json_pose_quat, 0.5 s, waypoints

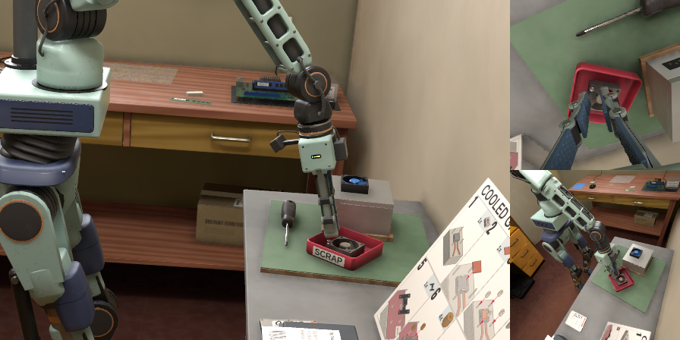R 552 -224 75, 25 -6 -97, 25 97 0, 19. Base. Camera 226 -1705 708, 11 94 -34, 99 -8 8
{"arm": {"position": [0.552, -0.224, 0.075], "rotation": [0.130, 0.127, 0.983, -0.015], "gripper": 0.019}, "base": [0.000, 0.000, 0.000]}

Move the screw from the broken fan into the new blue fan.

{"arm": {"position": [0.552, -0.227, 0.058]}}
